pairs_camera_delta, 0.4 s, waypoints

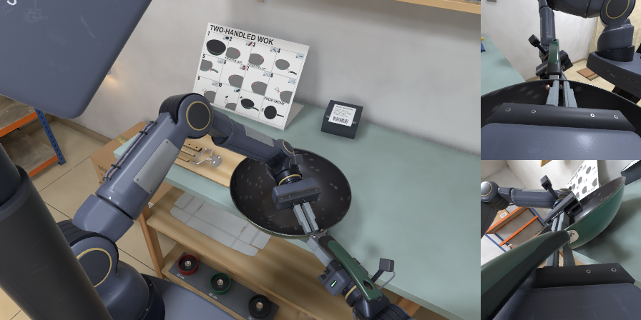R 175 196 794, -53 -58 62, 72 8 69, 7. L 168 163 803, 28 79 -54, -96 22 -18, 8. Base. Camera 746, 0 -74 -67

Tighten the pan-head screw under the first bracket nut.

R: position x=-1 y=-4 z=+2 rotation rx=+2.7 ry=+6.9 rz=-3.3 grip=-7 | L: position x=+1 y=+4 z=-3 rotation rx=+3.3 ry=+10.8 rz=-5.1 grip=-8 | base forward=+0 left=+0 turn_left=+0.0
